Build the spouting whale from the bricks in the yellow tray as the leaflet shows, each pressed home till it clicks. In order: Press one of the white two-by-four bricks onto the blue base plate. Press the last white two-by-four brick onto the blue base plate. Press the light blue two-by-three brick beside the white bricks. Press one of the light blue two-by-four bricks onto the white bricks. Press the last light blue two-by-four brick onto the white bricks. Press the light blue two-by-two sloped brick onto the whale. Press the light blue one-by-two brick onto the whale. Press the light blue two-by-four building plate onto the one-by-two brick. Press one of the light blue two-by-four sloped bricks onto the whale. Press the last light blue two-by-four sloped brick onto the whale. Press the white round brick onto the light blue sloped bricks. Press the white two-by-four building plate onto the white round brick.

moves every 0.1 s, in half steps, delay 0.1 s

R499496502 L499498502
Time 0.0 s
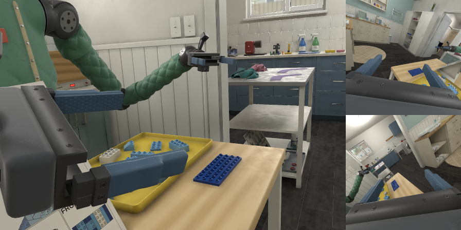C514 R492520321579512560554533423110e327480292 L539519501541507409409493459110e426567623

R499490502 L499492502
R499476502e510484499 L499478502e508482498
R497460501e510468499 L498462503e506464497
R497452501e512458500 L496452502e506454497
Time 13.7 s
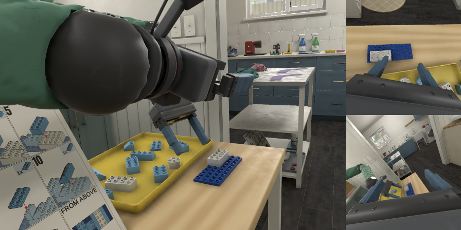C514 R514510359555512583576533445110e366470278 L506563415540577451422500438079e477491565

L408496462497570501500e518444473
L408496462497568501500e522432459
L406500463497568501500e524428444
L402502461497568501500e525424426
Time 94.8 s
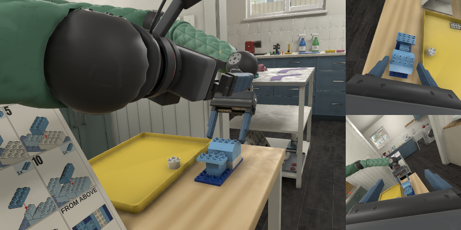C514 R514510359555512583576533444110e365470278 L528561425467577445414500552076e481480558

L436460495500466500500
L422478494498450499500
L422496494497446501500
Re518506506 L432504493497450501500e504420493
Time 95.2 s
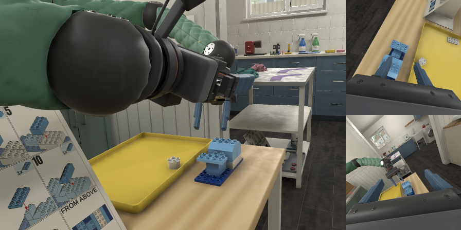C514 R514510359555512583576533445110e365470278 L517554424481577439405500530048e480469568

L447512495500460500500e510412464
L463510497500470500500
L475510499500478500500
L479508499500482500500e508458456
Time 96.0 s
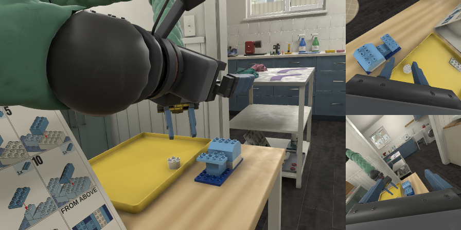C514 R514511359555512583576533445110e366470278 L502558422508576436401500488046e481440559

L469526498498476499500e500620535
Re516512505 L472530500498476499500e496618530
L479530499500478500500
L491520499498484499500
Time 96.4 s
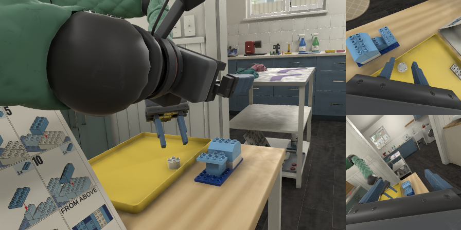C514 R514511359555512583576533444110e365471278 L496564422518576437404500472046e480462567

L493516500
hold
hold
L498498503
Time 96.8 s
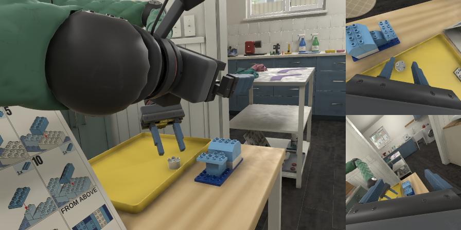C514 R514510359555512583576533445110e365471278 L495567421523575438406500466046e479470569

L499506502500498500500
L502518501500496500500
L502528501
L499532502e503520483
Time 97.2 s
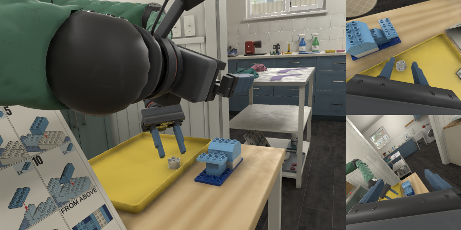C514 R514510359555512583576533445110e365471278 L496570421524575439407500464046e479473569

L498526503e503514483
L498518503e502516485
L496512502
L497502501500500500460
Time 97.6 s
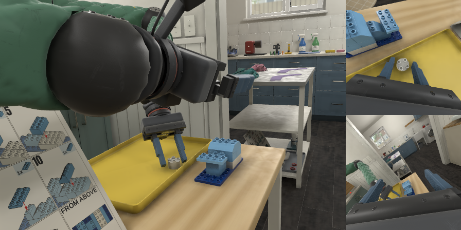C514 R514511359555512583576533445110e366470278 L496575422524575439407500464046e479477569

L499498502500500500460
L499498502500500500460
L498498503500500500490
L498494503500500500490
L499478502500500500490
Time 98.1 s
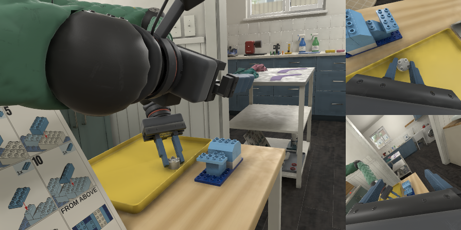C514 R514510359555512583576533445110e366470278 L496575422523575439407500464031e479478569

L502456501
L520428502501498498500e509440489
L545414503500494500500e510418487
L581420504500490500500e510418478
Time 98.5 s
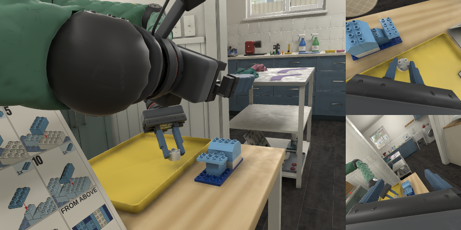C514 R514511359555512583576533445110e366470278 L498567422524575439407500463031e479472569

Re516504505 L609434504500486500500e511430469
L614462504500486500500e511454462
L600486503500488500500e511476458
L573506506500492500500e510498464
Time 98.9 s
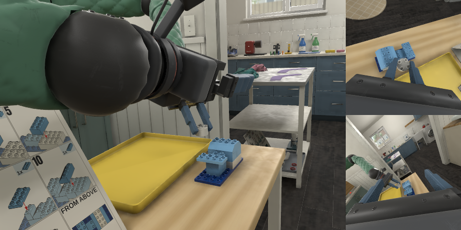C514 R514511359555512583576533445110e366470278 L518554422529576441410500456031e480457566

L539516504501494498500e508512470
L514512504e507516476
hold
hold
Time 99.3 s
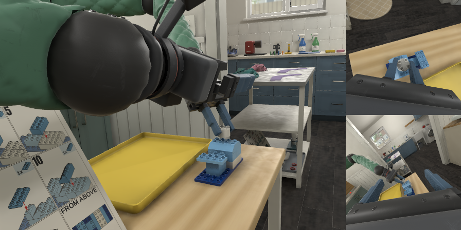C514 R514510359555512583576533445110e365470278 L529557422532576443413500452031e481457563

hold
hold
hold
hold
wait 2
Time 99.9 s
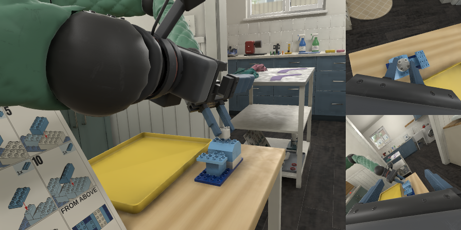C514 R514510359555512583576533445110e365470278 L529557422532576443413500451031e481457563

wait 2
L499504502
L501508503498498499500
L499508502
L499504502
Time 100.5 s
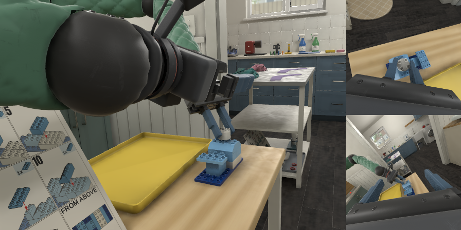C514 R514511359555512583576533445110e365470278 L529559422533575443413500451031e481459563

hold
L496502502
L496510502502500501500
L496516502
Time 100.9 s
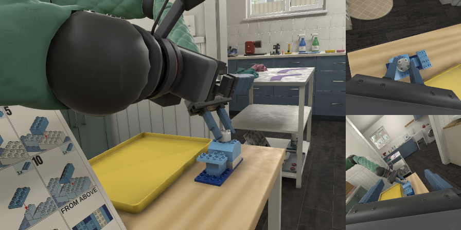C514 R514510359555512583576533445110e365470278 L529560422533575443413500451031e481460563

L498520503503500502500
L499526502
hold
hold
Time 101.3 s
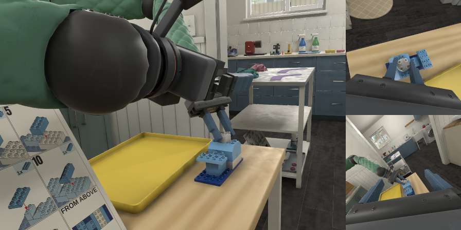C514 R513510359555512583576533445110e366470278 L529561422532576443413500451031e481461563

L498522503
hold
hold
L498512503502500501500e506498478
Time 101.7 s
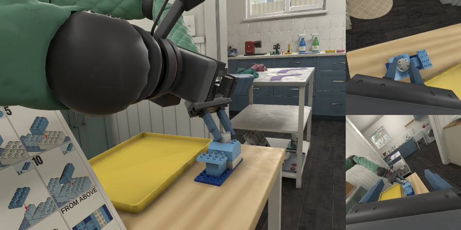C514 R514511359555512583576533445110e366470279 L529561422532575443413500451031e481461563

L498502503500500500513
L498500503
hold
hold
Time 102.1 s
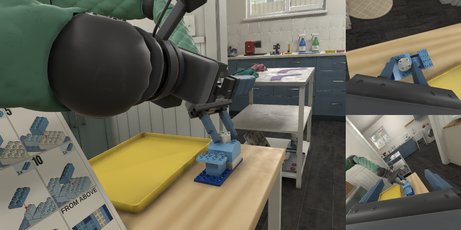C514 R514511359555512583576533444110e366470278 L529561422532575443413500451044e481461563

L495490501
L495476501
L488460500
L462452494500496500500e501486494
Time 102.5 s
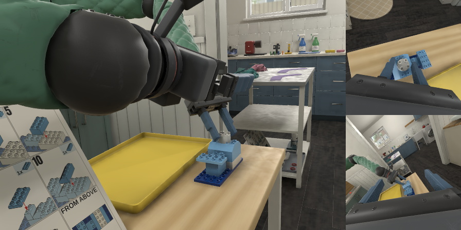C514 R514510359555512583576533444110e365470278 L529558422533575443413500451044e481460563

L427454485500492500500e501500494
L398468477502486501500e504528493
L377480472502478501500e505548480
L371494471500474500500e509554466
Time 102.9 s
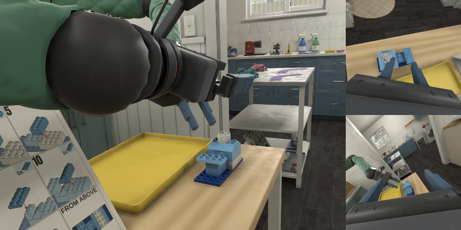C514 R514510359555512583576533445110e365470278 L513550418536576446417500444044e481460565

L369502470500472500500e511558453
L373506472500472500500e511562434
L370514472502470501500e512564421
L371516471500468500500e510562404
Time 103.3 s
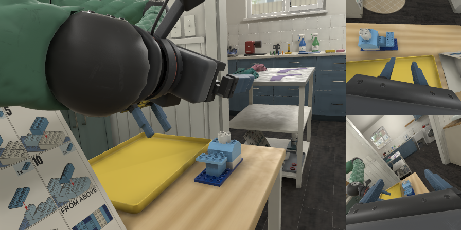C514 R514511359555512583576533445110e366470278 L486551412546576455430500428044e482471557

L369524470499468502500e506568395
L375528473502472501500e499572391
L378534475502474501500e492578391
L395538478500480500500e487572404
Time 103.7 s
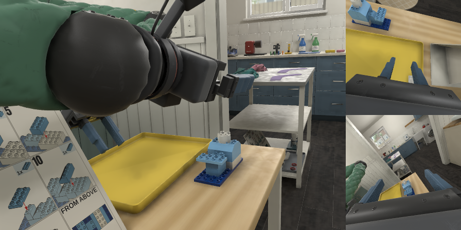C514 R514510359555512583576533445110e366470278 L459557406554577466447500415044e484484537

L415542483500484500500e484566421
L448538490500490500500e486548450
L468534495502494501500
L488516500500496500500
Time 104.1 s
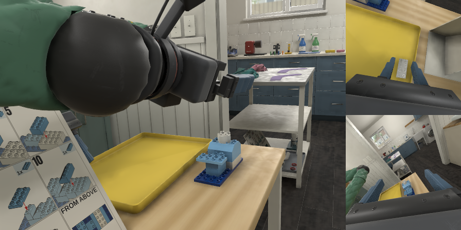C514 R514510359555512583576533445110e366470279 L444565402557577472456500410044e481498520

L496504502
L498498503500500500500
hold
hold
hold
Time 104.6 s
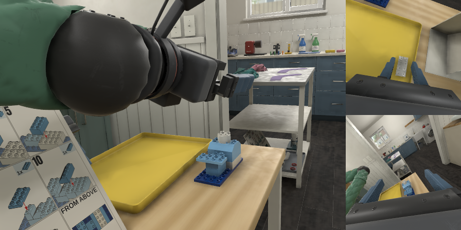C514 R514510359555512583576533445110e366470278 L443567402558577473457500409044e480500519

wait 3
L500506500
L503516499
L503528499500498500500
L499534502
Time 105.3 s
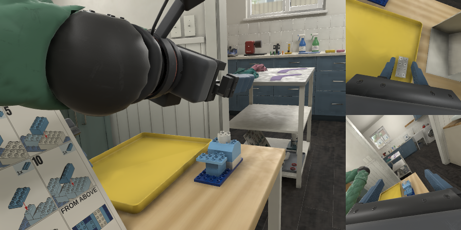C514 R514510359555512583576533445110e366470278 L444570401558577473458500409044e480501519

L496530502
L499520502
L499510502
L496504502500500500460e500498496
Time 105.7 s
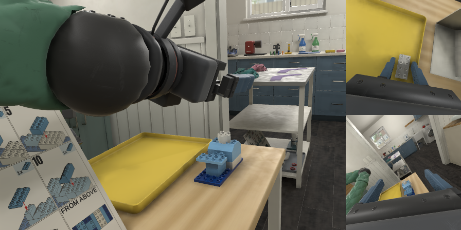C514 R514510359555512583576533445110e366470278 L444576401558577474458500409044e478505519

L496500502500500500460
L499498502500500500460
hold
L499496502
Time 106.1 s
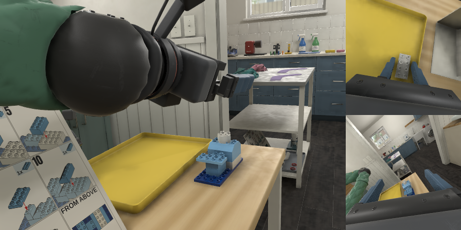C514 R514511359555512583576533445110e366470278 L444576401558577474458500409044e478505518

L496496502500500500465
L496494502
L499478502
L505458503
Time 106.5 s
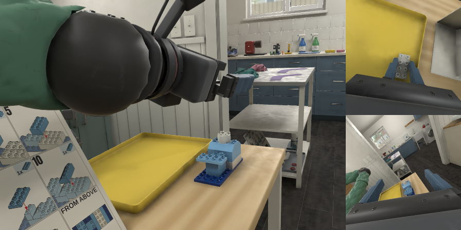C514 R514511359555512583576533445110e366470278 L444576401558577474458500409031e478505518

L525440508498502499500
L552428514e520440537
L584432524500502500500
L608438529500504500500
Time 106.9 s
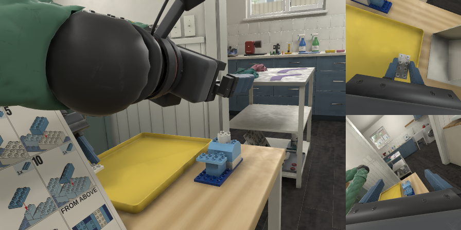C514 R514510359555512583576533445110e366470279 L451563403558577473457500410031e481497523

L621454534500504500500e511438583
L626460535500506500500e506442580
L627468533500506500500e501452573
L629474534498506499500e497462568
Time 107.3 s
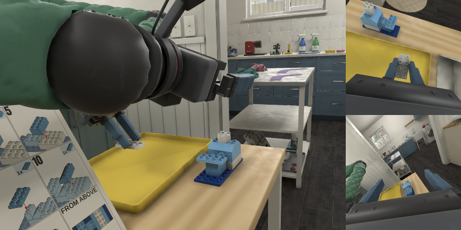C514 R514510359555512583576533444110e366470278 L477555410556578471454500411031e484483540

L630478535498506499500e495468560
L627482533500506500500e495474548
L630486535500506500500e495478541
L622494533498504499500e495486532
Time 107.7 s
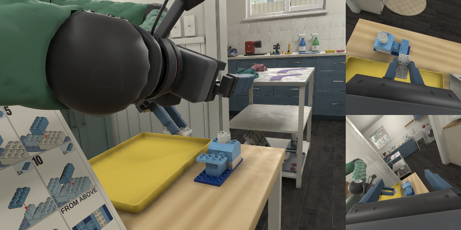C514 R514510359555512583576533444110e366470278 L504551416555578469450500413031e483475554

L613500532498504499500e497488517
L591504526
L564508517
L537514512
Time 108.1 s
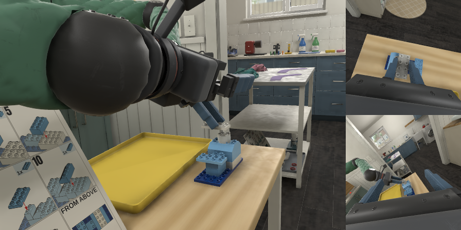C514 R514510359555512583576533444110e366470278 L526552422554577467448500414031e482472560

L517508507
hold
hold
L496496502500502500500
hold
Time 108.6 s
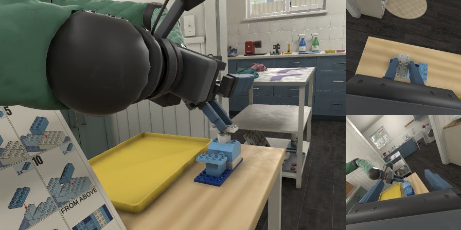C514 R514510359555512583576533445110e365470278 L530554423554577467449500414031e481473561

L499498502500500500500
L499498502
hold
hold
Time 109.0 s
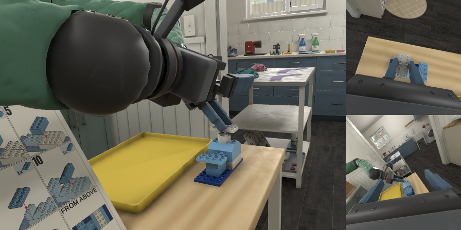C514 R514511359555512583576533445110e366470278 L530554423554577467448500415031e481473561

L497500501
L498504499500498500500
L498506499
L497504501
L497502501
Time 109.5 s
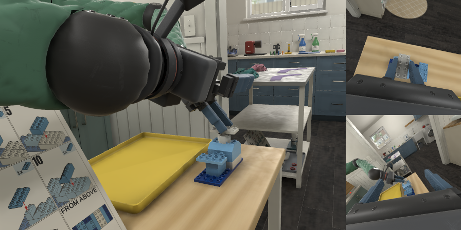C514 R514510359555512583576533445110e366470278 L530555422554577467449500414031e481474560

L497502501
L499508502
L498516503e503510483
L498524503501500503500
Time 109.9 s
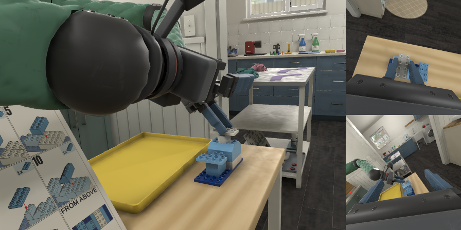C514 R514510359555512583576533445110e366470278 L530555422555577467449500414031e481475560

L499528502502500504500
L499524502
hold
hold
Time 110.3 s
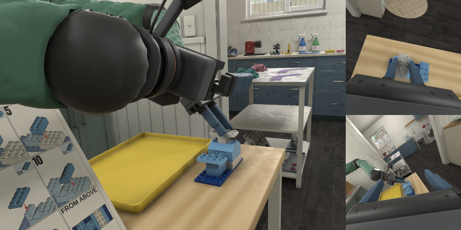C514 R513510359555512583576533445110e366470279 L530557422555577468449500414031e482475559

hold
L499512502501500503500
L499502502500500500513
L499500502
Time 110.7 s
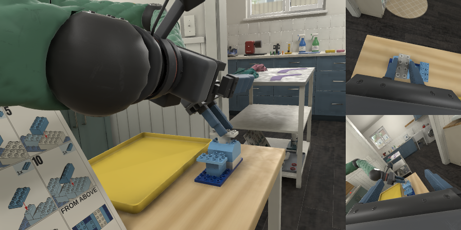C514 R514511359555512583576533445110e366471279 L530557422555577468449500414031e482475559

hold
hold
L494490503
L495476504
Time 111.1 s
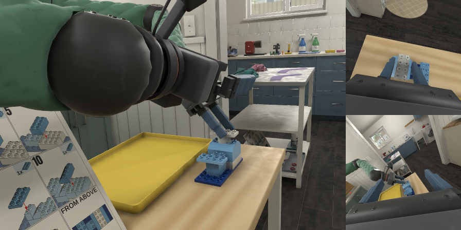C514 R514511359555512583576533444110e365470278 L530557422555577468449500414044e482475559

L500460504500500500540
L502438508500500500540e503468499
L507418516500500500540e501450510
L516406532498500499526e495448527
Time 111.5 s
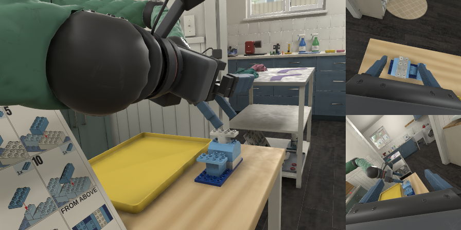C514 R514510359555512583576533445110e365470278 L530548423555577468449500414094e482471561

L524406549e491450539
Re518506506 L528426558e487460541
L530446559
L527468548
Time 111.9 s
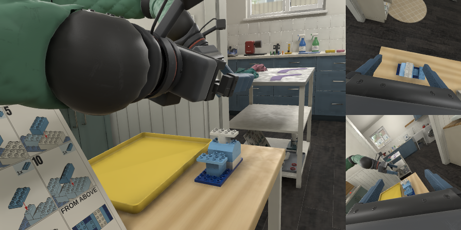C514 R514510359555512583576533445110e365470278 L535531433555577467449500414110e479459570

L519484534
L508492518
hold
L497496501
